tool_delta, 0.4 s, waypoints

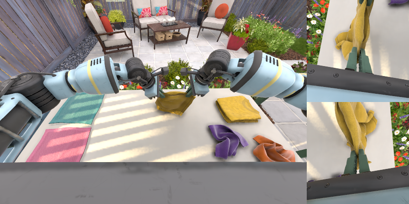R 180 396 369, -18 96 22, 0 -22 98, 7. L 46 398 364, 53 83 18, -1 21 -98, 7. Base. Head 0 52. Camera 1363, 0 78 62, 100 0 0

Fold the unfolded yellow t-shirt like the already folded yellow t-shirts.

R495454531505500501498 L484547526495500497497 B500500500 E501500
